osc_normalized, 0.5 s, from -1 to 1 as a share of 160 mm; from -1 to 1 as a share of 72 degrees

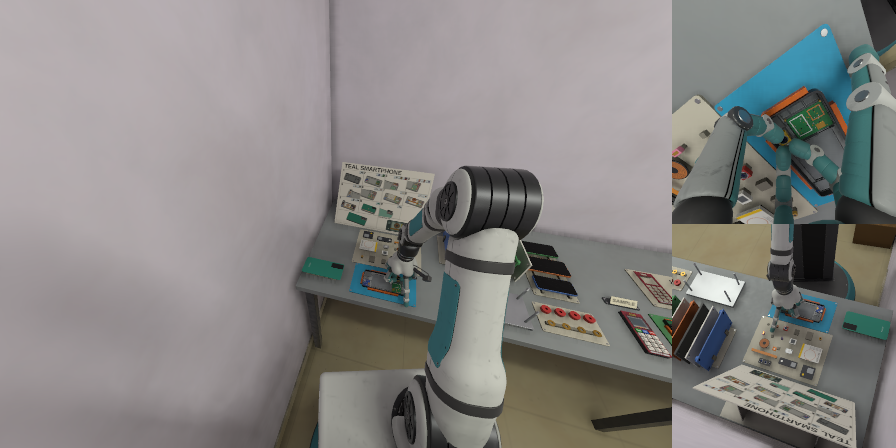R 511 -76 10, 0 0 -100, 25 97 0, 12, tips 0 -14 133, 102 -33 138, 8 11 133, -8 11 132, -102 -33 139. Base. Camera 25 184 780, 73 -2 -69, -3 -100 0

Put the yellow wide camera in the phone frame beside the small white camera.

[0.000, 0.000, 0.000, 0.000, 0.000, 0.000, 0.80, 0.000, -0.020, 0.008, 0.032, -0.014, -0.026, 0.013, 0.021, 0.009, -0.012, 0.016, 0.006, -0.019, -0.005, -0.012, 0.000, 0.000, 0.000]
